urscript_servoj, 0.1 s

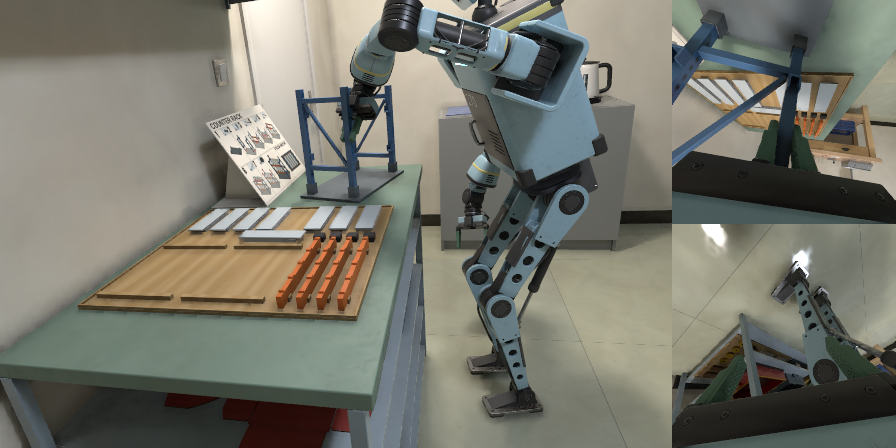R joints -12 25 -9 54 103 -41 60, 27 -333 454, 17 53 -83, -76 60 23, 110. L joints 135 7 -118 99 -95 100 -35, 504 119 1039, 35 60 -71, -86 50 0, 18. Torso joints 453. Base. Camera 510 1402 1271, 4 -93 -36, -99 0 -10
servoj([-0.2048, 0.4346, -0.1514, 0.9372, 1.7939, -0.7183, 1.0439]) # right
rq_move(0) # right
servoj([2.3544, 0.1204, -2.0562, 1.7281, -1.6528, 1.7427, -0.6133]) # left
rq_move(214) # left
set_torso([0.453])
set_base([0.000, 0.000, 0.0000])

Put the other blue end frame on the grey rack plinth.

servoj([-0.2042, 0.4340, -0.1508, 0.9353, 1.7947, -0.7192, 1.0418]) # right
servoj([2.3534, 0.1235, -2.0543, 1.7355, -1.6567, 1.7370, -0.6015]) # left
rq_move(255) # left
set_base([0.000, 0.000, -0.0001])
